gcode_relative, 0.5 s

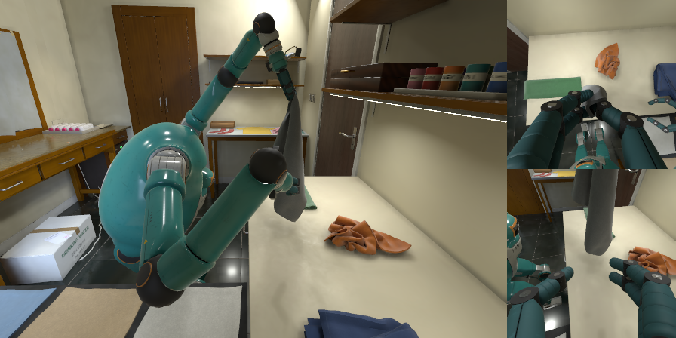R 377 -330 1059, 30 76 -58, 95 -32 7, 51, tips 0 -35 145, 12 34 146, -12 33 146. L 475 -94 1304, 43 -9 -90, -25 -97 -2, 0, tips 0 4 146, 12 -5 147, -12 -1 145. Base. Camera 215 -911 1347, 15 92 -36, 99 -15 1

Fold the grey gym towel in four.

T1 G91 G1 X0.0 Y0.0 Z0.0 A0.0 B0.0 C0.0 S50.6
T2 G91 G1 X0.5 Y-1.1 Z0.4 A-4.6 B2.3 C10.8 S0.0
